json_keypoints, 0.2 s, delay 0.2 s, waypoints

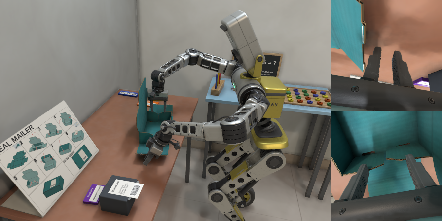R 514 -73 842, 0 0 -100, 100 -1 0, 63. L 525 340 798, 50 0 -87, 0 100 0, 20. Base. Camera 361 1294 1565, 7 -88 -47, -100 -8 0
{"right": {"points": [514.4, -73.1, 962.4, 472.7, -72.0, 842.4, 556.1, -73.2, 842.4]}, "left": {"points": [465.6, 339.0, 902.3, 525.4, 359.5, 798.3, 525.4, 319.5, 798.1]}, "base": [0.0, 0.0, 0.000]}

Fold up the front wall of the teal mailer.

{"right": {"points": [515.9, -71.6, 947.7, 469.8, -70.9, 829.3, 553.3, -71.1, 826.2]}, "left": {"points": [468.2, 331.5, 905.6, 527.7, 358.0, 801.4, 527.7, 306.1, 801.2]}}
